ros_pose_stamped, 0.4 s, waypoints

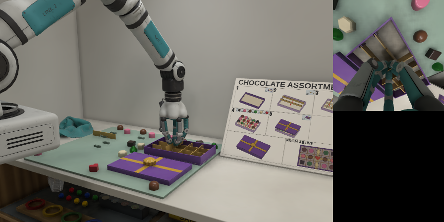R 655 -24 52, 0 0 -100, 18 -98 0, 10, tips 0 -11 145, 9 -2 148, 8 12 146, -8 12 147, -9 -2 148. Base. Camera -185 -714 401, 74 64 -21, 65 -76 -1
pose: {position: {x: 0.6549, y: -0.0243, z: 0.0518}, orientation: {x: 0.996, y: 0.091, z: 0.001, w: 0.000}}
gripper: {position: 0.0103}
thumb: {thumb_x: 0.0000, thumb_y: -0.0109, thumb_z: 0.1454}
index: {index_x: 0.0090, index_y: -0.0020, index_z: 0.1482}
middle: {middle_x: 0.0076, middle_y: 0.0120, middle_z: 0.1463}
ring: {ring_x: -0.0075, ring_y: 0.0121, ring_z: 0.1467}
little: {little_x: -0.0089, little_y: -0.0019, little_z: 0.1483}
base: {forward: 0.0000, left: 0.0000, turn_left: 0.000}

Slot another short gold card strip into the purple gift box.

pose: {position: {x: 0.6548, y: -0.0244, z: 0.0518}, orientation: {x: 0.996, y: 0.091, z: 0.001, w: 0.000}}
gripper: {position: 0.0159}
thumb: {thumb_x: 0.0000, thumb_y: -0.0186, thumb_z: 0.1454}
index: {index_x: 0.0175, index_y: -0.0020, index_z: 0.1471}
middle: {middle_x: 0.0096, middle_y: 0.0130, middle_z: 0.1463}
ring: {ring_x: -0.0095, ring_y: 0.0131, ring_z: 0.1462}
little: {little_x: -0.0174, little_y: -0.0019, little_z: 0.1472}
base: {forward: -0.0001, left: -0.0002, turn_left: 0.000}
